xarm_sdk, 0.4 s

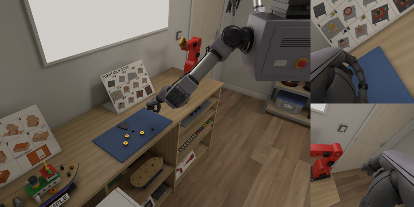R 622 38 644, 0 0 -100, 100 0 0, 96, tips 15 -12 123, 26 105 124, 5 106 125, -16 106 122, -40 102 103. L 261 568 69, 1 1 -100, -55 -83 -1, 3, tips 15 -33 108, 22 -57 109, 5 -44 65, -12 -41 57, -27 -38 53. Base. Camera -902 567 891, 84 -1 -54, -1 -100 0
right.set_servo_cartesian([621.8, 38.2, 644.5, 180.0, 0.0, 90.0])
right.set_gripper_position(850)
right.move_thumb(15.0, -12.0, 123.1)
right.move_index(25.9, 105.4, 124.4)
right.move_middle(5.0, 106.3, 125.3)
right.move_ring(-16.1, 106.2, 121.7)
right.move_little(-39.7, 102.0, 103.2)
left.set_servo_cartesian([261.5, 568.0, 69.5, -179.2, -0.2, -33.7])
left.set_gripper_position(27)
left.move_thumb(14.7, -32.6, 107.6)
left.move_index(21.8, -57.5, 109.0)
left.move_middle(5.0, -43.8, 64.9)
left.move_ring(-11.6, -41.1, 57.2)
left.move_little(-27.3, -38.2, 52.9)
base.move(0.0, 0.0, 0.0)

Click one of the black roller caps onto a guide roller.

right.set_servo_cartesian([621.7, 38.2, 644.5, 180.0, 0.0, 90.0])
left.set_servo_cartesian([339.4, 492.0, 98.7, -178.3, 0.3, -26.6])
left.set_gripper_position(0)
left.move_thumb(16.4, -40.1, 104.7)
left.move_index(20.9, -50.6, 105.1)
left.move_middle(5.0, -44.8, 62.4)
left.move_ring(-11.6, -42.2, 56.0)
left.move_little(-27.2, -39.0, 52.0)
base.move(-0.1, 0.1, 0.0)
